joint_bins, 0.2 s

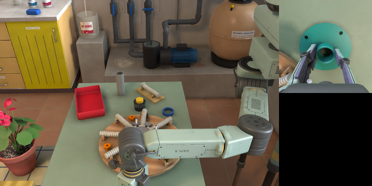R joints -78 98 86 68 84 97 42, 681 433 29, 0 0 -100, 54 84 0, 48. Torso joints 608. Base. Camera 626 929 775, 5 -83 -56, -100 -4 -2

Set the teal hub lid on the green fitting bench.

128 128 128 128 128 128 128 134 128 128 128 128
